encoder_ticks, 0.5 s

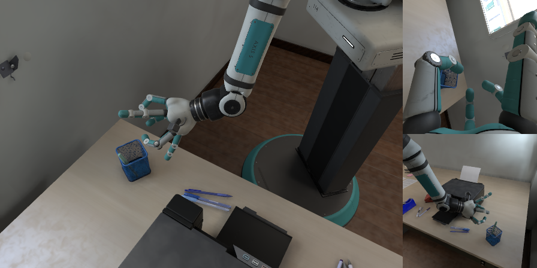R joints -25 57 104 -137 52 -109, 733 159 237, 90 -18 -38, -17 -98 8, 49, tips 0 -32 134, 111 -36 131, 19 27 133, -19 26 133, -113 -37 129. Torso joints 825. Camera 713 736 870, -15 -63 -76, -97 24 0
1767,2694,3227,495,2645,803,49,0,-32,134,111,-36,131,19,27,133,-19,26,133,-113,-37,129,825

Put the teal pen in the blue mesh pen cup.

1726,2571,3362,538,2663,799,49,0,-32,134,114,-37,128,20,27,133,-19,26,134,-112,-37,129,825
